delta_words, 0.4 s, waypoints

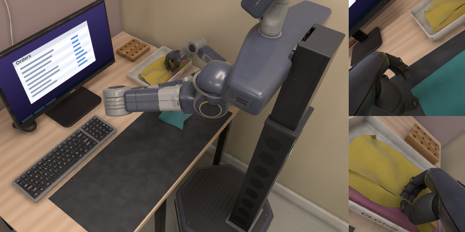R 31 1105 1313, -5 100 4, -80 -6 59, 0, tips 17 44 120, 23 59 124, 6 58 123, -10 41 58, -21 40 53. L 4 1042 989, 2 100 5, 81 1 -59, 39, tips 15 -20 125, 24 -74 126, 6 -74 125, -10 -40 66, -21 -39 60. Base. Camera 1843, 3 74 67, 100 -4 0

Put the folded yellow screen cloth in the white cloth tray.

R right 3 down 2 near 2 tipaway 0 open 1t499497502i500497501m500498501r499501498l500501498 L right 0 open 1t500500500i500500500m500500500r500500499l500500500 B500500500
